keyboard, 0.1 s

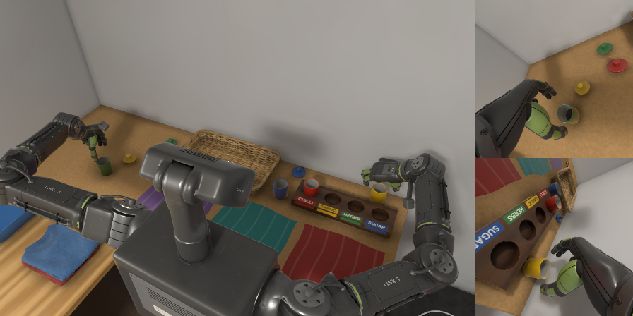R 419 887 850, 24 88 41, -88 1 48, 70, tips 15 4 125, 24 89 126, 7 89 126, -10 40 66, -21 39 60. L -539 859 1038, 0 100 0, 2 0 -100, 72, tips 15 -3 124, 24 -90 126, 6 -90 125, -10 -40 66, -21 -39 60. Base. Camera 971, -3 66 75, 100 5 0

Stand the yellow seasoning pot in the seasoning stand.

R> f2 w1 x1 thumb 0 3 0 index 0 -1 0 middle 0 -1 0
